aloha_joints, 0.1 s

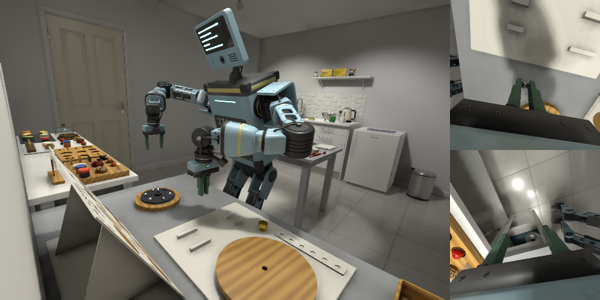R joints 129 56 -124 120 -89 69 150, 412 -281 938, 0 0 -100, -100 -1 0, 70. L joints 84 54 -77 112 74 -89 -29, 437 264 887, -1 0 -100, 100 7 -1, 14. Torso joints 462. Base. Camera 845 875 1237, -62 -75 -25, -78 62 5
[1.468, 0.940, -1.339, 1.954, 1.288, -1.550, -0.513, 0.13, 2.257, 0.984, -2.171, 2.093, -1.557, 1.212, 2.612, 0.64, 0.462, 0.000, 0.000, 0.000]

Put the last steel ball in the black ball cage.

[1.495, 0.784, -1.351, 1.882, 1.273, -1.584, -0.436, 0.09, 2.258, 0.986, -2.170, 2.093, -1.556, 1.212, 2.611, 0.64, 0.461, 0.000, 0.000, 0.000]
